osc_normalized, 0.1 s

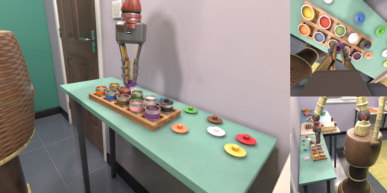R 492 -148 126, 0 1 -100, 66 -75 -1, 13. Camera 184 -646 275, 56 75 -35, 81 -59 4

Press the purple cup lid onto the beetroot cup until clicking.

[0.009, -0.144, -0.004, 0.000, 0.000, 0.000, 0.86]
